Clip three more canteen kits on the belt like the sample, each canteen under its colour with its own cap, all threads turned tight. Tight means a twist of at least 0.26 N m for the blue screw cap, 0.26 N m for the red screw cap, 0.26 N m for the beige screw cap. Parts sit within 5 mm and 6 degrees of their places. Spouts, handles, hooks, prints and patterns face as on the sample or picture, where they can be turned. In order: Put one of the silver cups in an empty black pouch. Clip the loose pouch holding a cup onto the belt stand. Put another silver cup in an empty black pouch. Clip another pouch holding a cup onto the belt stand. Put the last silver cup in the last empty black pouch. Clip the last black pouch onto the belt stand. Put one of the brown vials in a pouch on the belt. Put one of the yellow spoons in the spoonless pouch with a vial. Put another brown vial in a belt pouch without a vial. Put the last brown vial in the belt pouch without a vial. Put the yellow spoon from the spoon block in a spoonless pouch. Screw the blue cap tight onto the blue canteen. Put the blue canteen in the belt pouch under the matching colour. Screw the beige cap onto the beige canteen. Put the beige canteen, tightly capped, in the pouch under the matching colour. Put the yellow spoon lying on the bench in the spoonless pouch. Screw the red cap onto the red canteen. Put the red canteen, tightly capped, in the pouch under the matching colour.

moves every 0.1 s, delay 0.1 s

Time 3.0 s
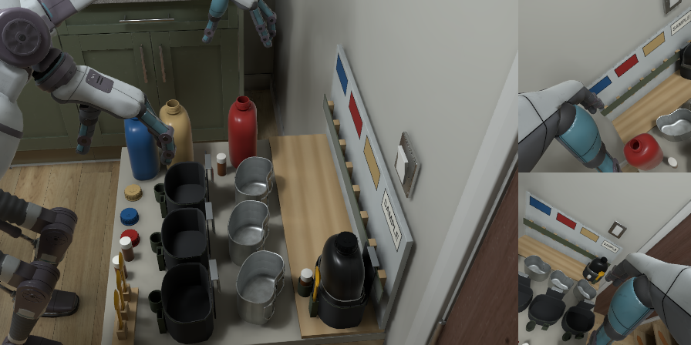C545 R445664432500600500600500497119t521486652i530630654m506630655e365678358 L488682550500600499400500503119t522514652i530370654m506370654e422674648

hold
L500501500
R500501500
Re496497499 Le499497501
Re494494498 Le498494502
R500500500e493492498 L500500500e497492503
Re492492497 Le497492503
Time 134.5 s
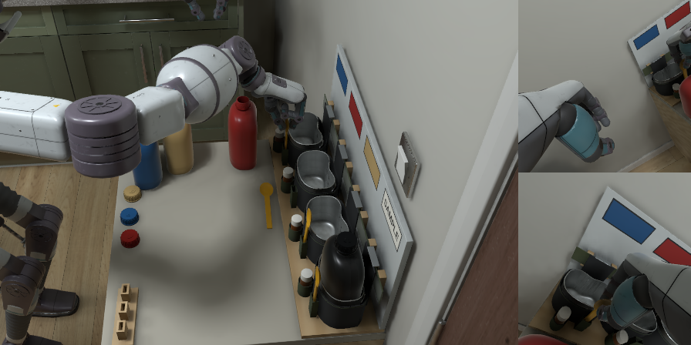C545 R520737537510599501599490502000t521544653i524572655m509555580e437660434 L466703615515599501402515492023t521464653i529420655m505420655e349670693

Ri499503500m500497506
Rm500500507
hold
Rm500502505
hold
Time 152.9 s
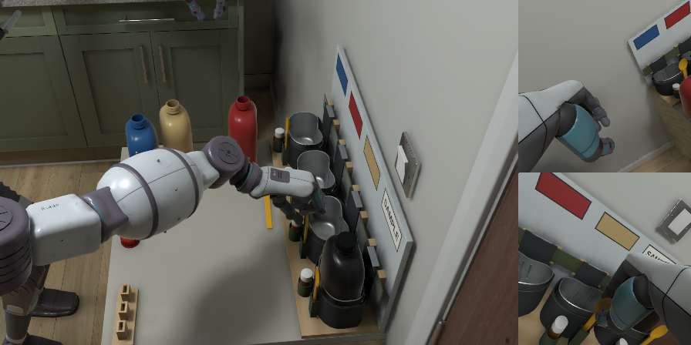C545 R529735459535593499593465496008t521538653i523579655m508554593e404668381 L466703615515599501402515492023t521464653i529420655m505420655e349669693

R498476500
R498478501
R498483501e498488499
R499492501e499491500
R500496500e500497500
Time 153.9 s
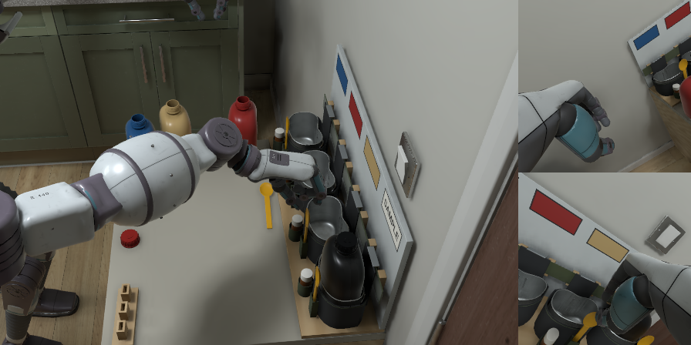C545 R528724459536593499593464496008t521538653i523579655m508554593e403662380 L466703615515599501402516492023t521464653i529420655m505420655e349670693

Rt500470503i504532502m499516540
Rt501462500i507538499m499550556
Rt501463496i506531497m501565545
Rt500476495i507520496m502554518
Rt500488497m502530502
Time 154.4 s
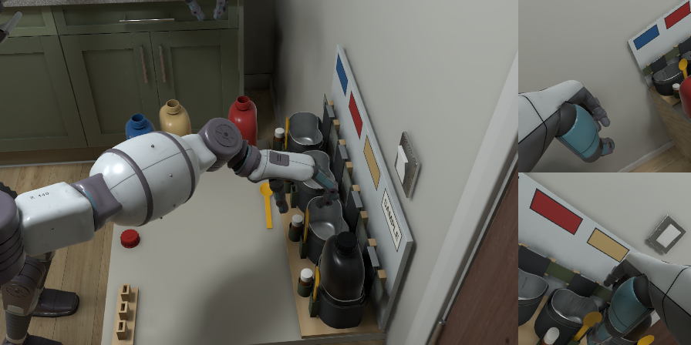C545 R528725459535593499593465496092t522498655i529620656m507600652e403662380 L466703615515599501402515492023t521464653i529420655m505420655e349670693

Rm501513499
hold
hold
R491500502500497501500t500502501i500496501m500498500
R479500506500494502500t500505501i500492501m500494500
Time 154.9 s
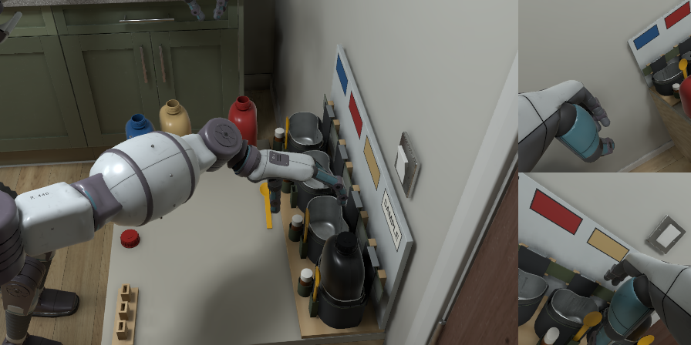C545 R528725459535594499593465496119t522486652i534630654m509630654e403662380 L466703615515599501402515492023t521464653i529420655m505420655e349670693

R465500509500491504500t500508501i500490501m500491500
R455500512500489505500t500510501i500490500m500490500e477495483
R448500513500488505500t500511501i500490500m500490500e472492481 Le501497501
R444500515500487506500i500490499m500490500
R444498516500486506500i500490500m500490500
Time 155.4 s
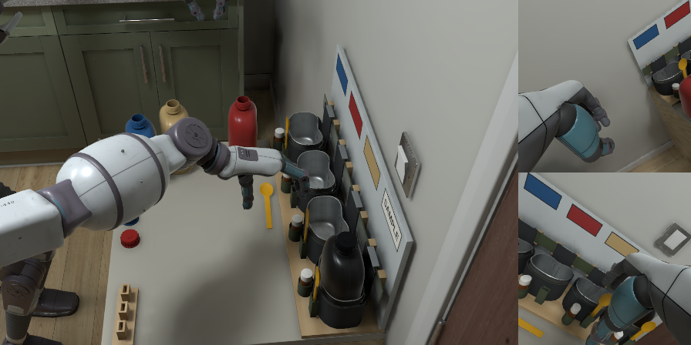C545 R508725464529595504595470512094t522500655i534613655m509616654e393661373 L466703615515599501402515492023t521464653i529420655m505420655e349670693

R443502516499485507500t500502498i500490500m500489500
R444500516499485506500t500506499i500490500m500489500e473494486 Le500500500
R443500516499486506500t500509500i500495500m500490500e474494487
R443501516499486506500t499510500i500496500m500495500e476495489
R443503516498486507500t500511500m500497500e479497491
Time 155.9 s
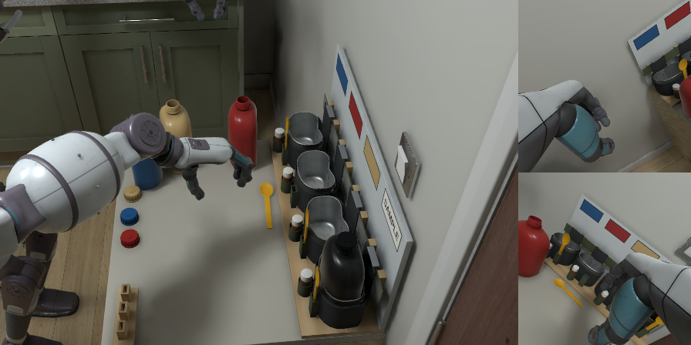C545 R479725471520598507591479535070t522509653i534599655m509599655e380658364 L466703615515599501402515492023t521464653i529420655m505420655e349669693

R444507516498486506500t500501500e481499492
R445515516498486506500t500504500i500496500m500495500e483503492
R448519516498486506500t500501500i500499500m500499500
R449527515497487506500
R452533514497488505500t500503500i500502500m500502500
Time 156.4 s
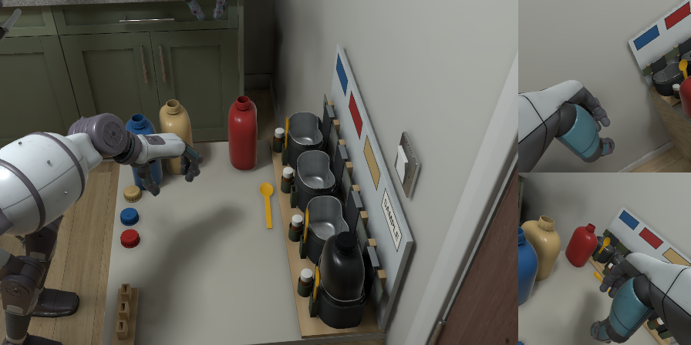C545 R451731478509599506582489557059t522516653i533596655m509596655e371659360 L466703615515599501402516492023t521464653i529420655m505420655e349668693

R455537514497489504500i500501500e500510499
R457540513498489504500t500502500
R459540512498490504500
R465539510498491504500
R472538508498493503500
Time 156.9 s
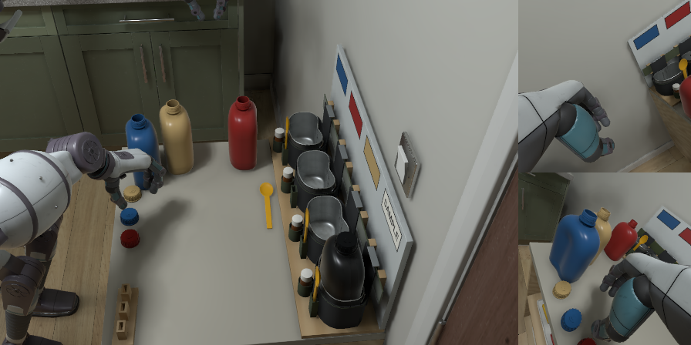C545 R429750484503600502570496571058t522519653i534597655m509597655e370665359 L466703615515599501402515492023t521464653i529420655m505420655e349669693

R483532506e509511503
R492524503499498501500
R498513501
hold
hold
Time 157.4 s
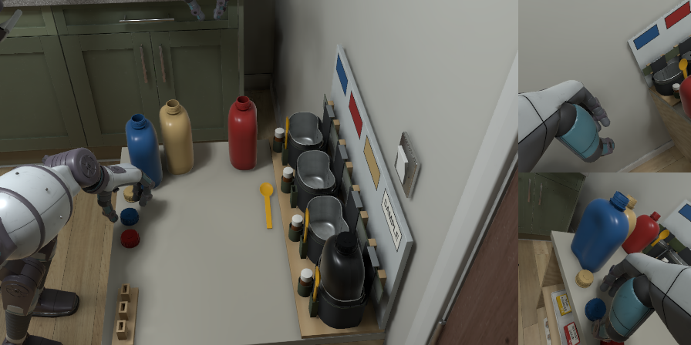C545 R423762486500600500566500575058t522519653i534597655m509597655e374671361 L466703615515599501402515492023t521464653i529420655m505420655e349669693

hold
hold
R501508501
R502515502t500502500i500498500m500498500
R502519502t500505500i500495500m500495500
R501517501i500495500m500495500
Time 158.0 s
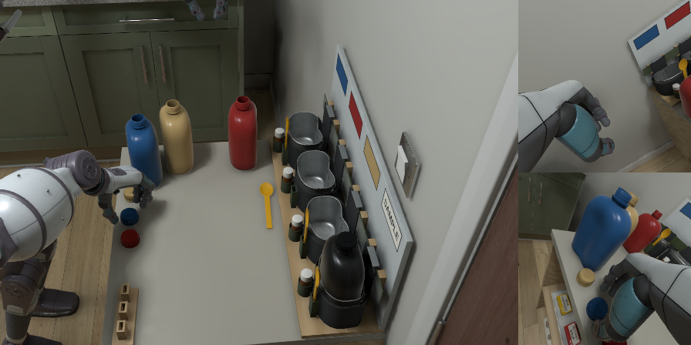C545 R423765486500600500566500575057t522519653i534596655m509597655e375672361 L466703615515599501402515492023t521464653i529420655m505420655e349669693

R500511500t500505500i500495500m500495500
Rt500504500i500495500m500495500
Rt500504500i500495500m500495500
Rt500504500i500495500m500495500
Rt499504500i500495500m500495500
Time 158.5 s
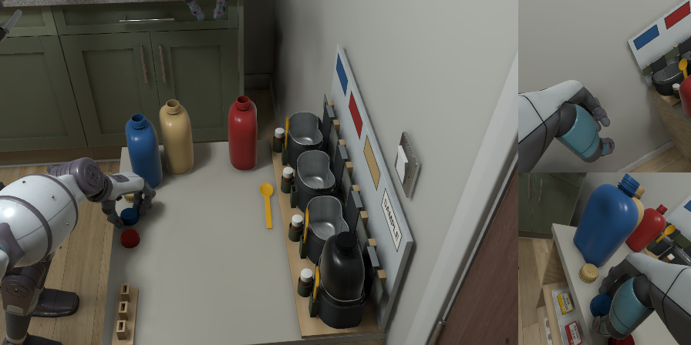C545 R423769486500600500566500575042t522526653i533588655m509588655e376675362 L466703615515599501402515492023t521464653i529420655m505420655e349669693

Rt499500500i500499500m500495500
Ri500501500m500495500
Rt501509498i500495499m500497499
Rt502524495i499489498m500493497
Rt502526494i499488497m500491496
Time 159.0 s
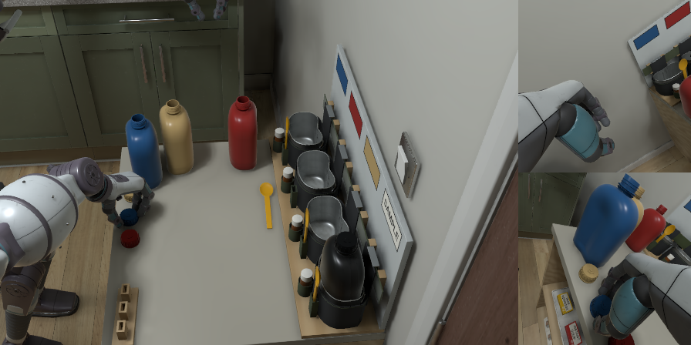C545 R423769486500600500566499575038t521526654i534586655m509583655e376675362 L466703615515599501402515492023t521464653i529420655m505420655e349669693

Rt502526494i498487497m499489496
Rt503527493i498486496m499488495
Rt503527492i498485496
R500495500t503528492m500487495
R502487501500501500500t503529491
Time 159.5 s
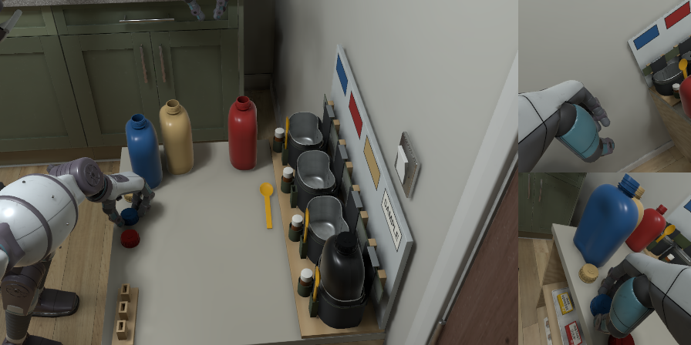C545 R423769486500600500566499575034t521529653i534585655m509583654e376675362 L466703615515599501402515492023t521464653i529420655m505420655e349669693

R508478504500504500500i497484496e505489502
R518474510500508500500t503530491e517487508
R528470516500512500500t503531491m499486495
R535466520499516500500i498483495
R535461523499518500500t503532490i498482495m499485494
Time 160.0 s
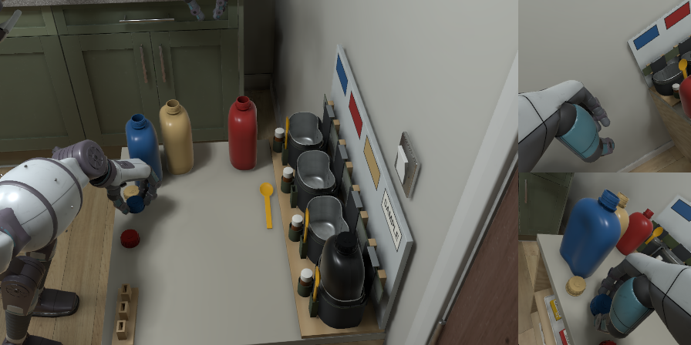C545 R429759490500600501573499568034t522530653i534585655m509583654e381670364 L465703615516599501402516492023t521464653i529420655m505420655e349669693

R531456524500519500500t503536488i498481494m500484493e539481526
R523452524500518499500i497480494e536476527
R514448524500518499500e533470527
R507446524500517499500t504536488e530467528 Le500501499
R504446523500517500500e528465531
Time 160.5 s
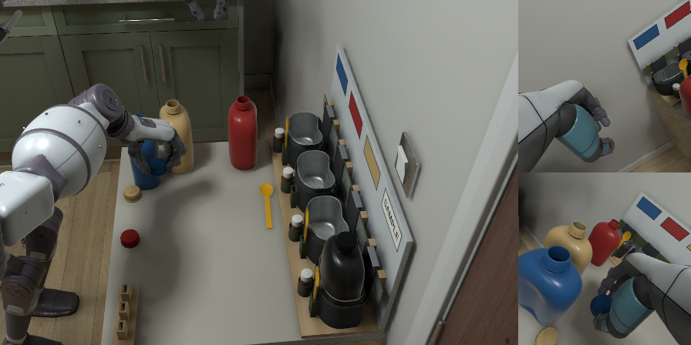C545 R442737502500600501591500542034t521530653i534585655m509583654e399660377 L466703615515599501402515492023t521464653i529420655m505420655e349669693

R501448523499517500500e528464534
R495454525499518500500e529462539
R486466528499519500500e531464544
R477477530499520500500
R471492529499519500500
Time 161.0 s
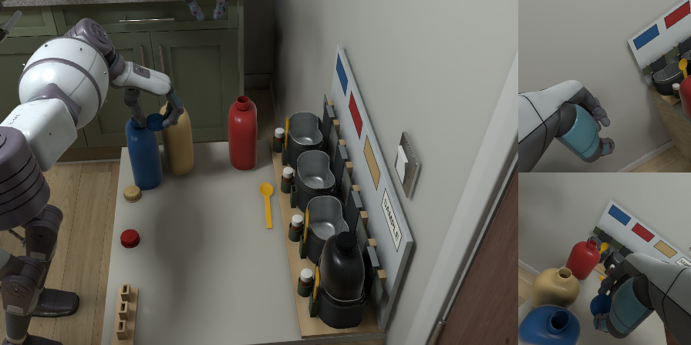C545 R440713514500600501599500512034t521530653i534585655m509583654e412642395 L466703615515599501402515492023t521464653i529420655m505420655e349669693

R470503527499518500500
R475512520500513500500
R485518511500507501500
R494517503499503501500
hold
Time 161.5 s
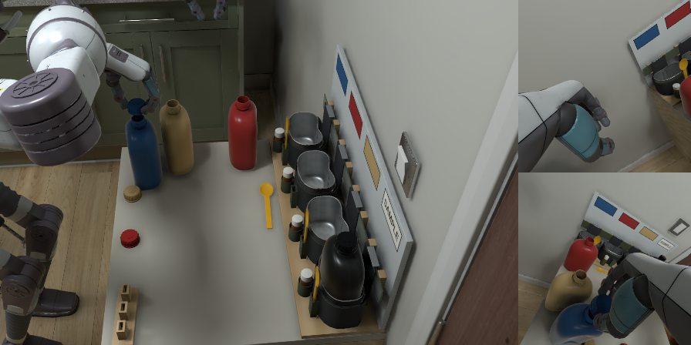C545 R428714525501600501599499486034t521530653i534585655m509583654e426637417 L466703616515599501402515492023t521464653i529420655m505420655e349670693

R500502500
hold
hold
hold
R501506500
